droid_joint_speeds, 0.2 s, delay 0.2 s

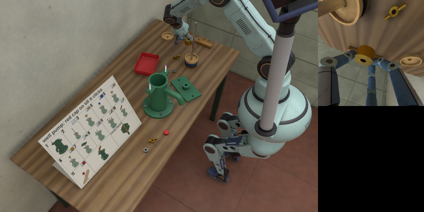R joints 7 38 89 -37 54 33, 488 -191 827, -14 -49 -86, 96 -27 -1, 29, tips 0 -48 147, 7 7 146, -7 7 147. Torso joints 210. Base. Camera -79 982 1897, 32 -50 -80, -84 -54 0

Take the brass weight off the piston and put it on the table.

[0.01, 0.23, -0.06, -0.05, -0.15, 0.16, 0.90, 0.000, 0.000, 0.000, 0.000, 0.000, 0.000, 0.000, 0.000, 0.000, 0.000, 0.000, 0.000, 0.00]
